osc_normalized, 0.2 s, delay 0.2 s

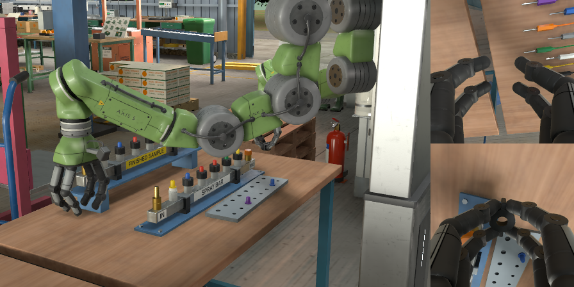R 455 -479 106, 1 -1 -100, -96 -27 0, 5, tips 19 -9 147, 18 11 146, -18 10 148, -18 -11 146. L 426 495 204, 0 0 -100, 17 99 0, 28, tips 18 22 147, 18 -22 146, -18 -22 147, -18 22 147. Base. Camera -379 1342 633, 48 -84 -26, -87 -50 0

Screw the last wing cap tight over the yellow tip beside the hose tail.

[0.076, 0.337, 0.074, 0.002, 0.002, 0.187, 1.00, 0.000, 0.000, 0.000, 0.000, 0.000, 0.000, 0.000, 0.000, 0.000, 0.000, 0.000, 0.000, 0.000, 0.000, 0.000, 0.000, 0.000, 0.000, 0.55, 0.000, 0.000, 0.000, 0.000, 0.000, 0.000, 0.000, 0.000, 0.000, 0.000, 0.000, 0.000, 0.000, 0.000, 0.000]
